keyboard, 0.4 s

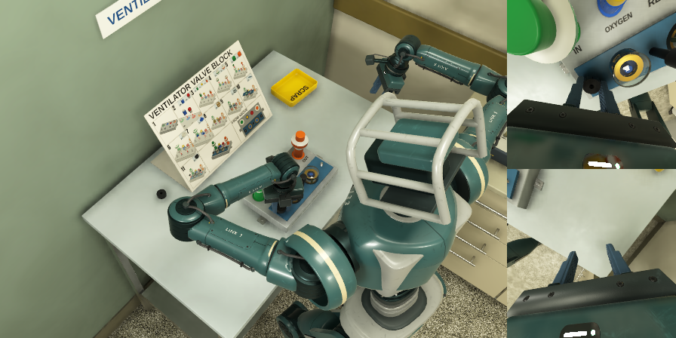R 396 1147 1093, -25 97 -2, -10 0 99, 53. L 76 1235 728, 0 100 0, 99 0 16, 29. Base. Camera 1299, 0 82 58, 100 1 0

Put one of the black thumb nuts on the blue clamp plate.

L> e44 z10
